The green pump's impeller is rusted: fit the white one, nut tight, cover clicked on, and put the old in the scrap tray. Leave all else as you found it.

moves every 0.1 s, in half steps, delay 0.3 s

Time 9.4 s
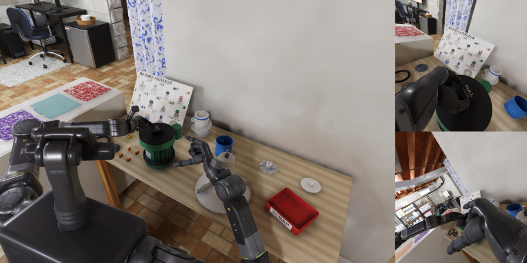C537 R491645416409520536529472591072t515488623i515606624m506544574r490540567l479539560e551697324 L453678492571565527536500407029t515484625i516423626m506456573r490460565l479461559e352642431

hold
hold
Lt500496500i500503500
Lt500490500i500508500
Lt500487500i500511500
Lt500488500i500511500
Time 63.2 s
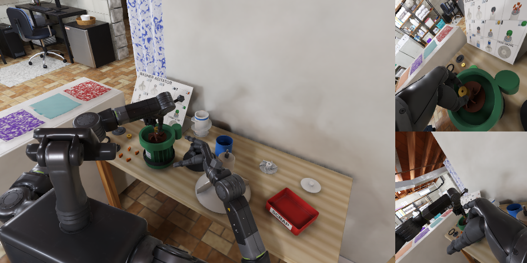C537 R491645416409520536529472591072t515488623i515606624m506544574r490540567l479539560e551697324 L456677494500600500570500428010t516470624i515436625m506455563r489457556l478458551e406636434

L557464421500526500500t500486496i502513496
L560486421499530499500e510482493
L558512423500532500500t499487496e510486493
L547548437500532500500e504512501
L533576454499530499500e497534508
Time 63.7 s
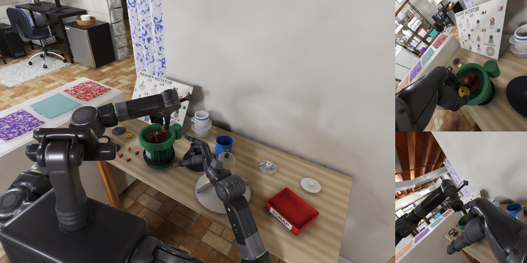C537 R492645415409520536529472591072t515488623i515606624m506544574r490540567l479539560e551697324 L469667478500600500556500417010t517471624i515436625m506455563r489457556l478458551e407628432

L520596469497528500500e491548511
L516600476500528500500e491552511
L514602477500526500500i502512496
L513600479499524499500
L514600480499524499500
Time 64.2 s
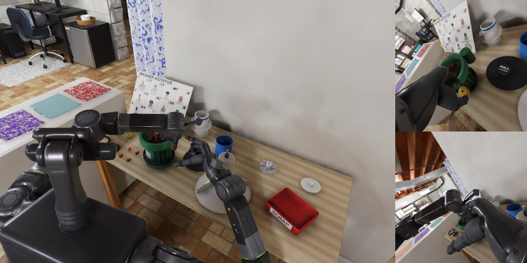C537 R491645416409520536529472591072t515488623i515606624m506544574r490540567l479539560e551697324 L479687464499600500528500404010t516471624i515435625m506455563r489457556l478458551e407635433

L511600480500524500500
L509592483501518499500
L504584490501510499500
L501568496
L499552499
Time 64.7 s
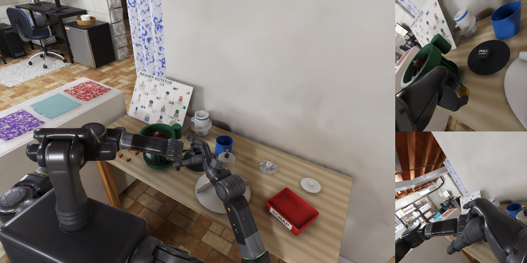C537 R491645416409520536529472591072t515488623i515606624m506544574r490540567l479539560e551697324 L483712460499600500509500400010t516470624i515435625m506455563r489457556l478458551e407648434

L497532500t499488497e504514496
L496522499
hold
L499502499
hold
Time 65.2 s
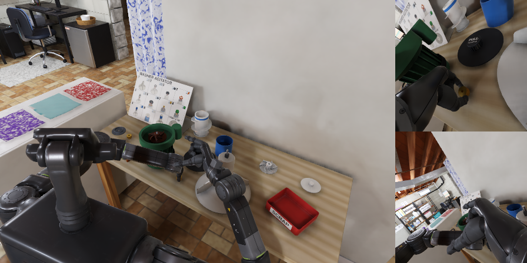C537 R492645416409520536529472591072t515488623i515606624m506544574r490540567l479539560e551697324 L483727459499600500506500400010t515471624i515435625m506455563r489457556l478458551e408657433

hold
Lt501491498i502509498
Lt500497499i500503499
Lt500501500i500499500
Lt500501500i500499500
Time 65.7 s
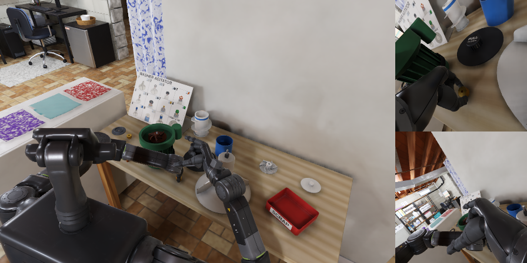C537 R491645416409520536529472591072t515488623i515606624m506544574r490540567l479539560e551697324 L483727459500600500507500400010t514471624i515435625m506455563r489457556l478458551e408658433

Lt500502500i500499500
Lt500502500i500498500
Lt500504500i500496500
Lt500504500i500497500m500500501r500500501l500500501
Lt501503500m500501505r500502503l500502503
Li500499500m500500506r500501503l501503504
L497494500t501503500i500497500m500500506r500502506l501501503
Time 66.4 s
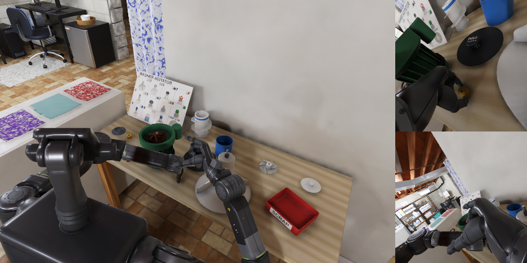C537 R491645416409520536529472591072t515488623i515606624m506544574r490540567l479539560e551697324 L484728459500600500507500400017t514475624i515431625m506455563r489457556l478458551e408658433

L497474500m500500506r500500504l501500502
L496452499499500499500m500501504r500500504l500500502
L480428494500500494500m500501503r500500502
L460416491501500490500m500500502r500500502l500500502e442454518
L438412488502498482500r500500502e411452521
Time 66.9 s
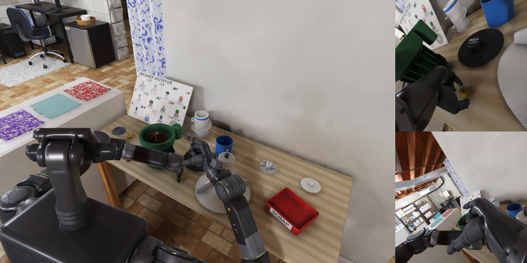C537 R492645416409520536529472591072t515488623i515606624m506544574r490540567l479539560e551697324 L484724459500600500507500400023t515479624i515427625m506456572r490459562l478460555e408657433

L421418485502498479500l501500502
L412422483502498476500r500501501
L412422483502498476500
L415426485502498476500l500501501
L415424491502498476500e377476478
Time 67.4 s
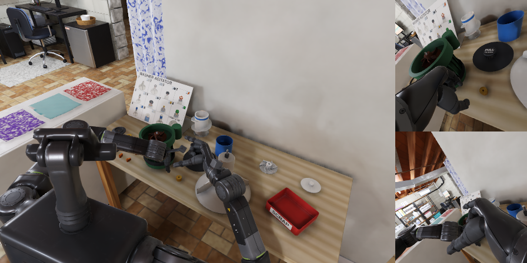C537 R491645416409520536529472591072t515488623i515606624m506544574r490540567l479539560e551697324 L470704457513599502507501400023t515480624i515427625m506456574r490459566l478460558e390647437

L415422502502498473500e377480467
L416422515502498470500e377486455
L423428533502498470500
L429430550502498470500
L439438569503498472500
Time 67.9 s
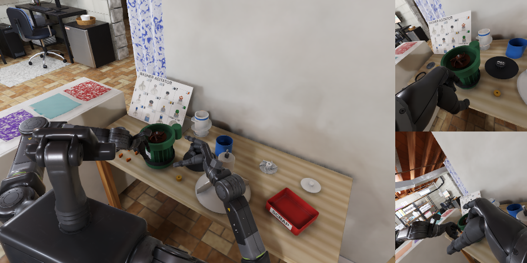C537 R491645416409520536529472591072t515488623i515606624m506544574r490540567l479539560e551697324 L449683455536593505510501400023t515480624i515427625m506456574r490460566l478461560e358641433

L447446580503498472500
L458454589502498473500
L467460595503496475500
L475466592503496477500e493502496
L478470583504498479500e500498500
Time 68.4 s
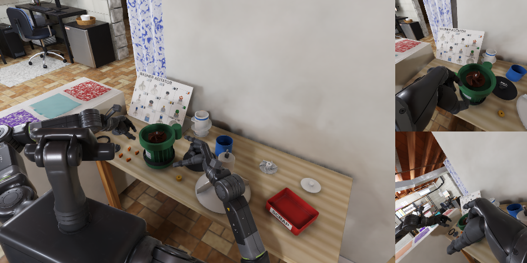C537 R491645416409520536529472591072t515488623i515606624m506544574r490540567l479539560e551697324 L434667472559580507511500401023t515480624i515427625m506456574r490460566l478461560e335642421

L483476565503498483500
L488484542503498489500
L496492521
hold
hold
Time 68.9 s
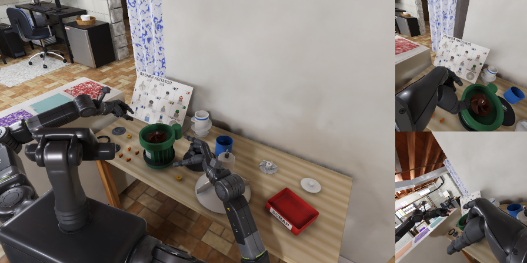C537 R491645416409520536529472591072t515488623i515606624m506544574r490540567l479539560e551697324 L428659494573568510513500401023t515480624i515427625m506456574r490460566l478461560e333643419

hold
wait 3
L501498496
hold
hold
hold
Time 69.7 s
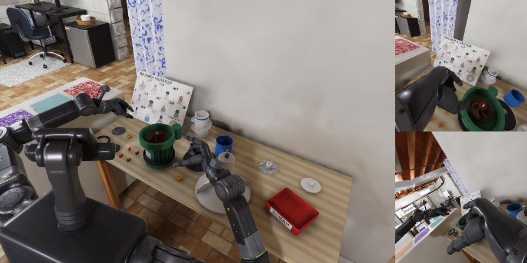C537 R491645416409520536529472591072t515488623i515606624m506544574r490540567l479539560e551697324 L428659495573567510514500401023t515480624i515427625m506456574r490460566l478461560e333643420

B501499497
B504497490
B509493479
B514489467
B519486457
B522483448
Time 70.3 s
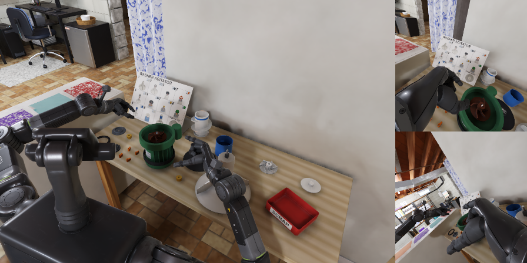C537 R492645415409520537530472591072t515488623i515606624m506544574r490540567l479539560e552697323 L430659496574567510513500401023t515480624i515427625m506456574r490460566l478461560e335643421

B526479439
B528477431
L503496497500500500500 B530475427
L501496496 B532473422
B533473420
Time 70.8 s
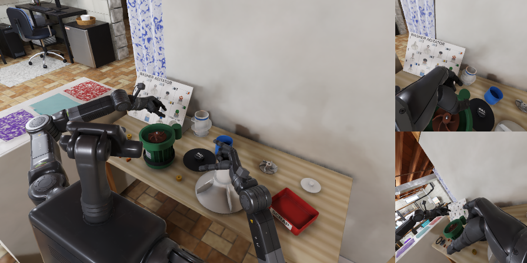C537 R519645410417520552545472584072t515488623i515606624m506544574r490540567l479539560e562697309 L471659499574567497496500400023t515480624i515427625m506456574r490460566l478461560e365643442

B533473420
B532473422
B531474424
B529476429
L497496497 B526478436
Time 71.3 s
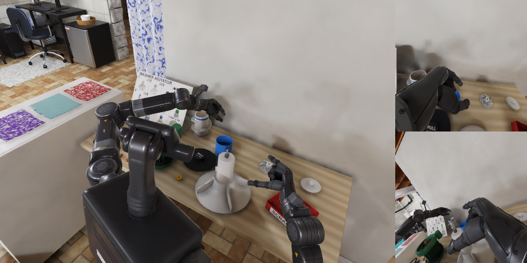C537 R560645391435520573567472568072t515488623i515606624m506544574r490540567l479539560e572697281 L540659490570567476467500405023t515480624i515427625m506456574r490460566l478461560e421643465

B523481445
B520484453
B516488463
B511492473
B506495484
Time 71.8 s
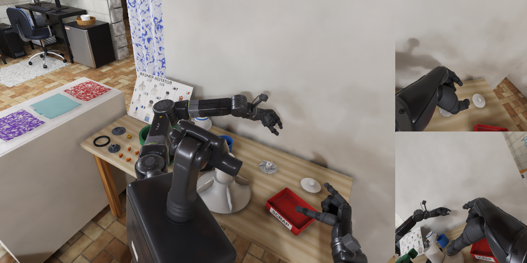C537 R591645364455520587582472549072t515488623i515606624m506544574r490540567l479539560e575697255 L597659465562567459445500417023t515480624i515427625m506456574r490460566l478461560e475643471

hold
hold
hold
hold
hold
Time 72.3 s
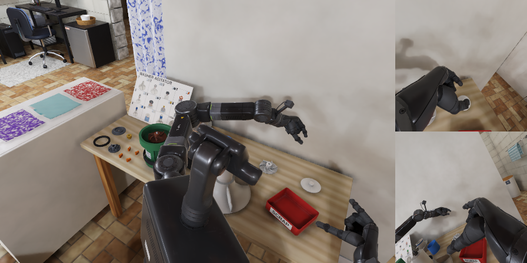C537 R600645353463520591586472542072t515488623i515606624m506544574r490540567l479539560e574697246 L614659453558567454438500422023t515480624i515427625m506456574r490460566l478461560e494643470

hold
hold
hold
L489508514501500501500
L479520532503502503500
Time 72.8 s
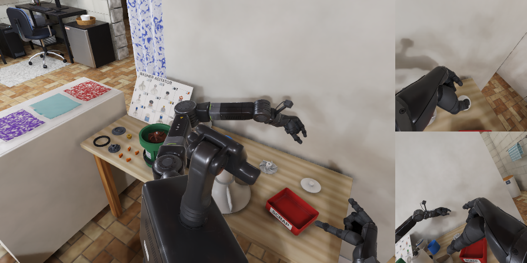C537 R600645353463520591586472542072t515488623i515606624m506544574r490540567l479539560e574697246 L614659453558567454438500422023t515480624i515427625m506456574r490460566l478461560e494643470

L466534551503502503500
L457542565504502504500
L451548573506504506500
L451550573506504506500
L453556572506504506500
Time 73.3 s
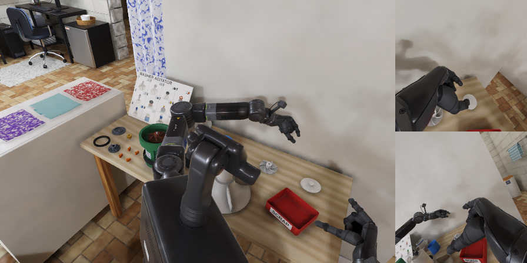C537 R599645353463520591586472542072t515488623i515606624m506544574r490540567l479539560e574697246 L609665461556569454437500422023t515480624i515427625m506456574r490460566l478461560e489644471

L456562566506504506500
L461574558507502507500
L469582548507502507500
L480592534506504509500e503510500
L489596520506504509500
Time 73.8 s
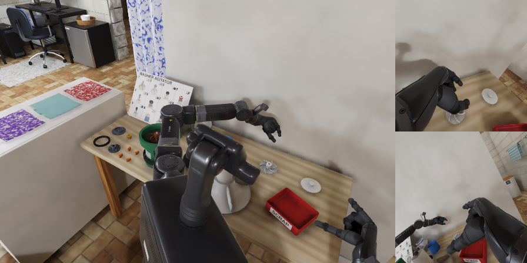C537 R599645353463520591586472542072t515488623i515606624m506544574r490540567l479539560e574697246 L597680481551574456434500425023t515480624i515427625m506456574r490460566l478461560e478648471

L499592504506504506500
L504586496506502506500
L503566494504502504500
L503544494
L500520497503500500500
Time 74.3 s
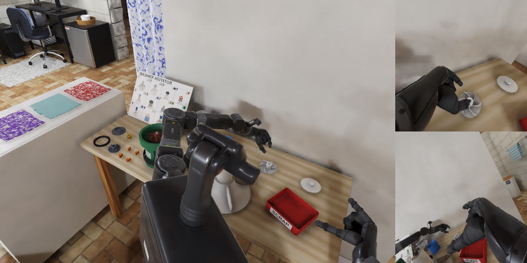C537 R599645353463520591586472542072t515488623i515606624m506544574r490540567l479539560e575697246 L593705487544579458432500427023t515480624i515427625m506456574r490460566l478461560e479652471

hold
hold
hold
L500496497
L501498496
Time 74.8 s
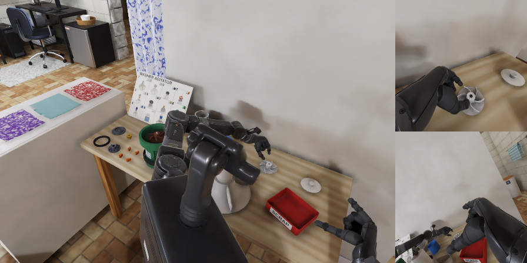C537 R599645353463520591586472542072t515488623i515606624m506544574r490540567l479539560e575697246 L594714487543581460431500428023t515480624i515427625m506456574r490460566l478461560e482656470

L504510490
L510526485
L514536480
L513538479
L511532480
L509526486
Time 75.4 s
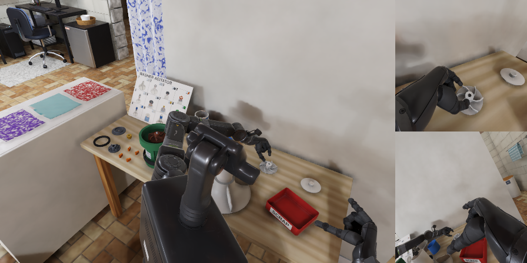C537 R599645353463520591586472542072t515488623i515606624m506544574r490540567l479539560e575697246 L595718485543581460431500428023t515480624i515427625m506456574r490460566l478461560e485657470

L507512490
hold
hold
hold
Lt500495500i500504500
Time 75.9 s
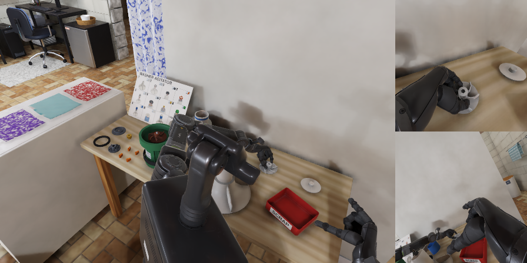C537 R599645353463520591586472542072t515488623i515606624m506544574r490540567l479539560e575697246 L598725481543581460431500428023t515480624i515427625m506456574r490460566l478461560e487660470

L499498499t500489500i500510500
Lt500497500i500502500
Lt501492499i501507499m500500498r500500498l501499498
Lt501488497i502512497m500500497r500500497
Lt501487497i501513497m500500497l501499497
L499484499t501487497i501512497m500500497r500500497
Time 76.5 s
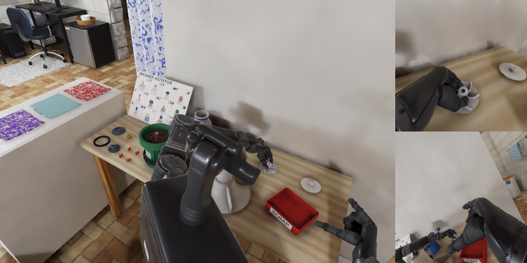C537 R599645353463520591586472542072t515488623i515606624m506544574r490540567l479539560e575697246 L598725481543581460431500427013t515473624i515433625m506456574r490460566l478461560e487660470

L499464499499498499500i501512497m500500497r500500497l500500498
L500436497497498497500m500500497r500500497l500500498e484474504
L500414494496498496500m500500497r500500497l500500498e483468506
L503398489494498494500
L506392483494496494500t501487496i502513496m500500497r500499497l500499498
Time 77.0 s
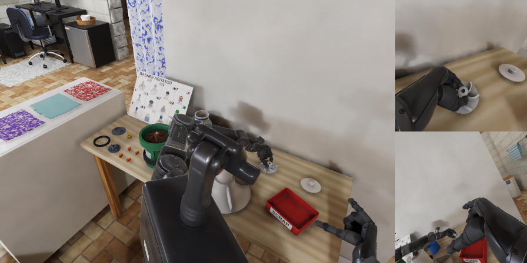C537 R599645353463520591586472542072t515488623i515606624m506544574r490540567l479539560e575697246 L598722481543580460432500427011t515471624i515434625m506456569r490460562l479460556e487659470

L511390475493496493500
L516394468493496493500m500500497l500499498
L520400461496498493500
L524402453496498493500m500499498r500499499l500499499
L530406445493498493500e523476500
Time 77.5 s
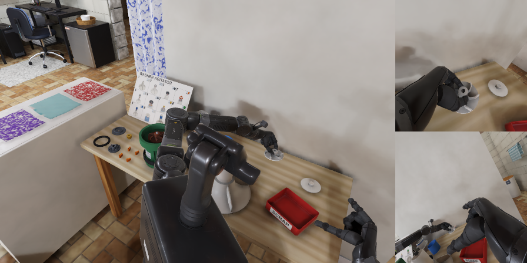C537 R599645353463520591586472542072t515488623i515606624m506544574r490540567l479539560e575697246 L600697478549576457434500425011t515471624i515434625m507456565r490459558l478459553e482652471

L531410438493496493500
L534418435494496494500r500498499
L533430437496498496500
L529442446497498494500
L520458461
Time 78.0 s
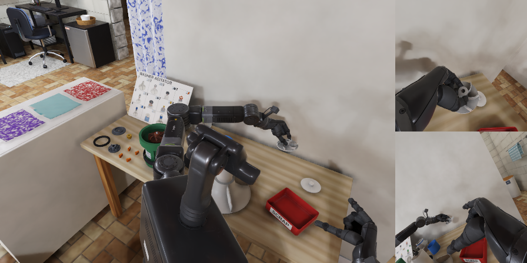C537 R599645353463520591586472542072t515488623i515606624m506544574r490540567l479539560e575697246 L607672466555570455436500423011t515471624i515434625m507455562r490458556l478458551e486646471

L510474476497500497500
L503486489
hold
L499498499
hold
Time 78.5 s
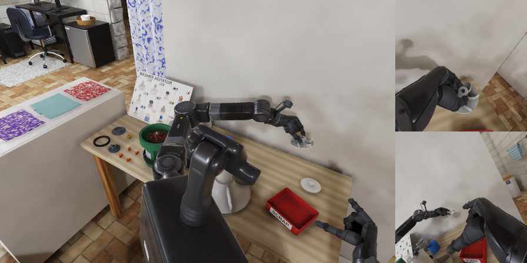C537 R599645353463520591586472542072t515488623i515606624m506544574r490540567l479539560e575697246 L614659454558567454438500422011t515471624i515434625m507455562r490457556l478458551e494643470

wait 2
B497502506
B493505516
B488508528
B483511538
B478514549
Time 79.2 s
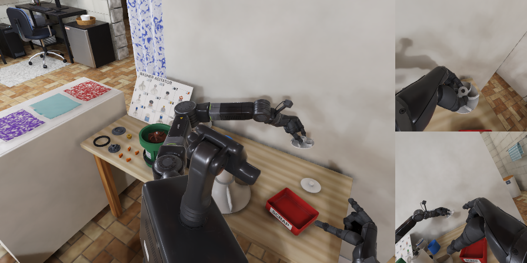C537 R599645354462520590586472542072t515488623i515606624m506544574r490540567l479539560e575697247 L613659454558567454438500422011t515471624i515434625m507455562r490457556l478458551e493644470

B474517557
R497498500 B471519565
B468520571
B466521576
B464522579
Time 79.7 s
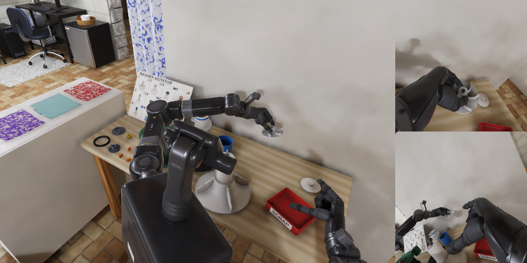C537 R583645372449520584579472555072t515488623i515606624m506544574r490540567l479539560e575697263 L581659473564567463451500413011t515471624i515434625m507455562r490457556l478458551e459643471

B463522581
B463522580
B465522576
B467521573
B471518567
